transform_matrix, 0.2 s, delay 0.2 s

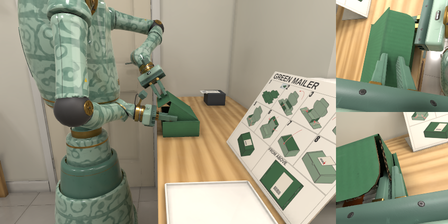R 358 -133 76, 98 -15 -16, -16 -99 -6, 3. L 327 -27 148, 39 -56 -73, -84 12 -53, 18. Base. Camera 188 -922 346, 17 94 -29, 98 -18 0
right matrix: 0.149 -0.160 0.976 0.358 -0.081 -0.986 -0.149 -0.133 0.986 -0.057 -0.160 0.076; gripper: 0.003
left matrix: -0.387 -0.837 0.388 0.327 -0.821 0.121 -0.558 -0.027 0.420 -0.534 -0.733 0.148; gripper: 0.018
base: 0.000 0.000 0.000

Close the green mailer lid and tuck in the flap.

right matrix: 0.180 -0.163 0.970 0.358 -0.090 -0.985 -0.148 -0.132 0.980 -0.061 -0.192 0.080; gripper: 0.000
left matrix: -0.330 -0.893 0.305 0.324 -0.830 0.120 -0.545 -0.026 0.450 -0.433 -0.781 0.154
